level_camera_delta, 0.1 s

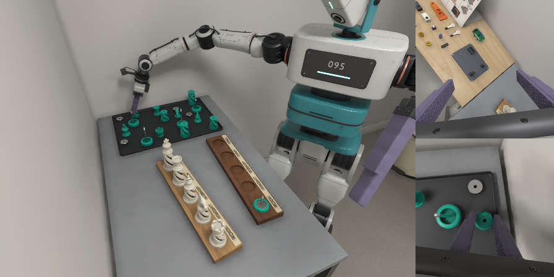R -387 667 1091, -37 93 -5, -14 0 99, 34. L 256 286 199, -42 82 -38, -91 -40 14, 128. Camera 1506, -1 62 79, 100 1 0

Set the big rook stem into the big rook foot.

R502497498500499500466
